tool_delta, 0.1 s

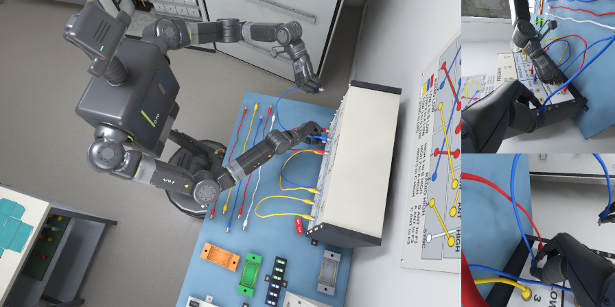R 231 1065 428, 77 58 -25, 31 0 95, 2, tips 16 35 125, 16 59 126, 7 45 64, -10 43 57, -22 42 52. L 213 928 578, 73 64 -22, 29 0 96, 3, tips 13 -34 124, 16 -59 126, 7 -45 64, -10 -42 57, -21 -42 52. Base. Camera 1150, -11 93 34, 99 12 0

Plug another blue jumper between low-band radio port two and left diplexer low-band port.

R497497503501484502498t500516495i501485495m500500500r499500499l500500500 L500500501500500500497t501493498i501508498m500500500r500500500l500500499 B500500500
